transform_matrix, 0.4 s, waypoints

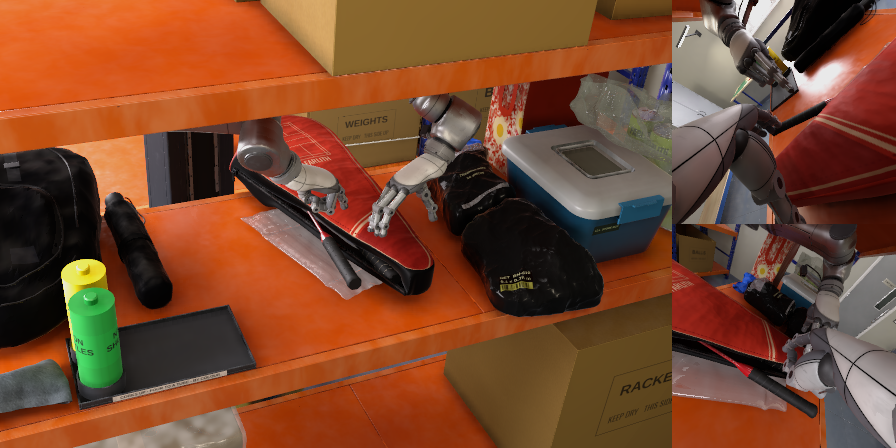R 642 -267 159, -3 10 -99, 40 91 8, 0, tips 27 86 102, 31 119 131, 6 43 76, -11 40 63. L 747 -119 133, 13 -13 -98, 21 97 -10, 104, tips 7 21 127, 25 -123 129, 7 -122 130, -11 -123 126. Base. Camera 1604 -1269 1064, -56 62 -55, 72 69 5
right matrix: -0.917 0.398 -0.031 0.642 0.394 0.914 0.098 -0.267 0.068 0.077 -0.995 0.159; gripper: 0.000; thumb: 0.027 0.086 0.102; index: 0.031 0.119 0.131; middle: 0.006 0.043 0.076; ring: -0.011 0.040 0.063
left matrix: -0.970 0.205 0.134 0.747 0.188 0.973 -0.131 -0.119 -0.157 -0.102 -0.982 0.133; gripper: 0.104; thumb: 0.007 0.021 0.127; index: 0.025 -0.123 0.129; middle: 0.007 -0.122 0.130; ring: -0.011 -0.123 0.126
base: 0.000 0.000 0.000

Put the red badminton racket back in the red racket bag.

right matrix: -0.899 0.424 0.110 0.682 0.436 0.891 0.127 -0.340 -0.045 0.162 -0.986 0.128; thumb: 0.027 0.086 0.103; middle: 0.006 0.043 0.073; ring: -0.010 0.040 0.063
left matrix: -0.990 -0.090 0.110 0.748 -0.101 0.990 -0.101 -0.101 -0.100 -0.111 -0.989 0.130; thumb: 0.008 0.012 0.132; index: 0.025 -0.110 0.135; middle: 0.007 -0.111 0.135; ring: -0.011 -0.112 0.131
